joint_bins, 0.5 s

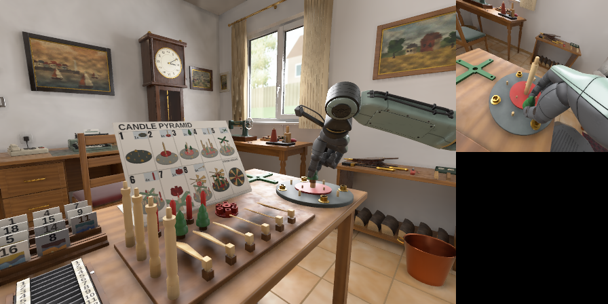R joints -55 -3 111 -42 -105 112, 424 225 101, 30 17 -94, 46 -89 -2, 10, tips 19 35 149, 21 76 150, 9 54 76, -14 51 68. Torso joints 696. Camera -105 724 273, 92 -35 -16, -35 -94 -1

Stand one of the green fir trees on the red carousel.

154 118 127 129 138 134 0 128 128 128 128 128 128 128 128 128 128 128 128 128
